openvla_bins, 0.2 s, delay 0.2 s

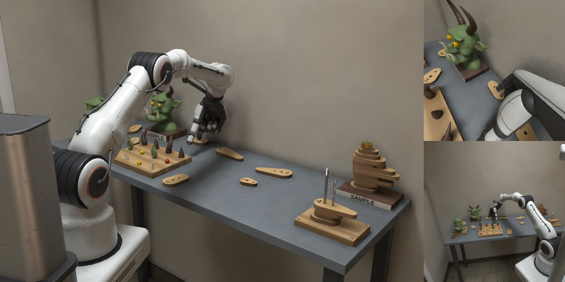R -63 -12 1789, -37 91 18, 19 -11 97, 98, tips 22 -15 175, 22 146 177, 9 62 105, -14 57 93, -30 55 84. Base. Camera 1513, -1 -94 -35

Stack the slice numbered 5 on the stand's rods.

128 130 122 128 128 128 186 128 128 128 128 129 128 128 128 128 128 128 128 128 128 128 128 128 128
